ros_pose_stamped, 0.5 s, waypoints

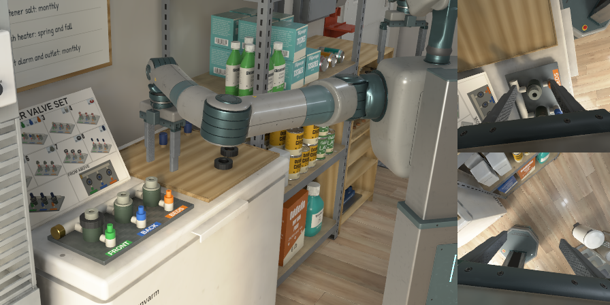R 503 -140 1161, 0 0 -100, 0 -100 0, 128. L 186 713 979, 0 1 -100, -79 -61 0, 80. Base. Camera -1382 915 1691, 89 -22 -40, -23 -97 4
right_pose: {position: {x: 0.5035, y: -0.1401, z: 1.1614}, orientation: {x: 1.000, y: -0.001, z: -0.001, w: 0.001}}
right_gripper: {position: 0.1280}
left_pose: {position: {x: 0.1862, y: 0.7127, z: 0.9792}, orientation: {x: -0.896, y: 0.443, z: 0.003, w: 0.004}}
left_gripper: {position: 0.0801}
base: {forward: 0.0000, left: 0.0000, turn_left: 0.000}

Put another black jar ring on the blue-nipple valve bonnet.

right_pose: {position: {x: 0.5035, y: -0.1400, z: 1.1618}, orientation: {x: 1.000, y: 0.000, z: -0.001, w: 0.000}}
left_pose: {position: {x: 0.3138, y: 0.5720, z: 0.9790}, orientation: {x: -0.988, y: 0.153, z: 0.000, w: 0.000}}
base: {forward: 0.0001, left: -0.0001, turn_left: 0.000}
